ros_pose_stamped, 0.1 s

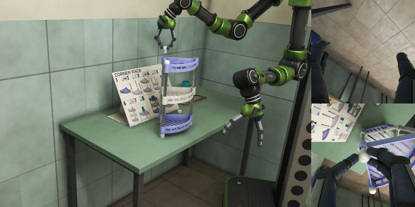R 649 138 425, 0 0 -100, -99 -16 0, 14, tips 0 -16 145, 12 15 146, -12 15 146. L 244 489 147, 22 24 -95, -97 -8 -25, 126, tips 0 75 145, 12 -74 147, -12 -74 147. Base. Camera 360 1624 660, 20 -92 -34, -97 -23 5
right_pose: {position: {x: 0.6487, y: 0.1385, z: 0.4252}, orientation: {x: 0.761, y: -0.649, z: 0.000, w: 0.001}}
right_gripper: {position: 0.0140}
right_thumb: {thumb_x: 0.0000, thumb_y: -0.0163, thumb_z: 0.1446}
right_index: {index_x: 0.0115, index_y: 0.0148, index_z: 0.1460}
right_middle: {middle_x: -0.0115, middle_y: 0.0147, middle_z: 0.1463}
left_pose: {position: {x: 0.2438, y: 0.4890, z: 0.1470}, orientation: {x: -0.735, y: 0.657, z: -0.001, w: 0.166}}
left_gripper: {position: 0.1261}
left_thumb: {thumb_x: 0.0000, thumb_y: 0.0752, thumb_z: 0.1454}
left_index: {index_x: 0.0115, index_y: -0.0741, index_z: 0.1465}
left_middle: {middle_x: -0.0115, middle_y: -0.0741, middle_z: 0.1465}
base: {forward: 0.0000, left: 0.0000, turn_left: 0.000}

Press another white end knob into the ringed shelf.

right_pose: {position: {x: 0.6498, y: 0.1397, z: 0.4213}, orientation: {x: 0.761, y: -0.649, z: -0.006, w: 0.003}}
right_gripper: {position: 0.0002}
right_thumb: {thumb_x: 0.0000, thumb_y: 0.0063, thumb_z: 0.1340}
right_index: {index_x: 0.0115, index_y: -0.0030, index_z: 0.1382}
right_middle: {middle_x: -0.0115, middle_y: -0.0091, middle_z: 0.1345}
left_pose: {position: {x: 0.2439, y: 0.4891, z: 0.1469}, orientation: {x: -0.735, y: 0.657, z: -0.001, w: 0.166}}
base: {forward: 0.0000, left: 0.0001, turn_left: 0.000}
